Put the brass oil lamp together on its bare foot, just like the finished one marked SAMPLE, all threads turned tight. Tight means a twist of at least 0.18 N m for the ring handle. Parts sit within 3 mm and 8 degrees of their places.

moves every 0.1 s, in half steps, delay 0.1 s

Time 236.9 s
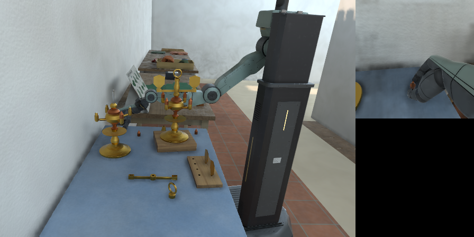C520 R423646584477587455409497542011t520534649i521576651m508552590r486549579e550593611

Rt500506500i501493500
Rt499506500i500493500
Rt500504498i500496498
Rt500508497i501491496m500500497r500500498
R500502500t501512496i502488495m500499496r500500496
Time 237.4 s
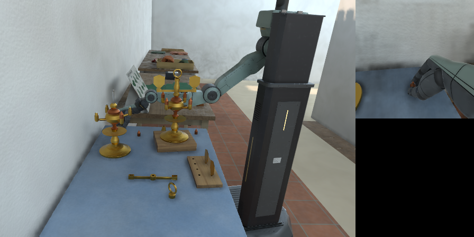C520 R423646584477587456409497542005t520537649i521571651m508552590r486549579e550593611

Rt501510497i502491497
Ri501492498m500500496r500500497
Rm500500496r500500497
R500498500m500500496r500500497
R500490500m500500496r500501497e500490500
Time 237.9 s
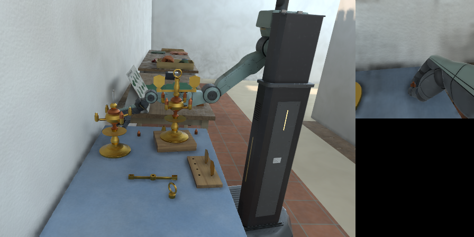C520 R423646584477587456409497542004t520538648i521571650m508552583r486549574e550593611

R500476500t500507499i501492498m500500496r500501497e500476500
R500460500t500505499i501493498r500501497e500464500
R500448500m500501498r500501498e500460500
R500450500i501494498e500460500
R500458500t501507498e500460500
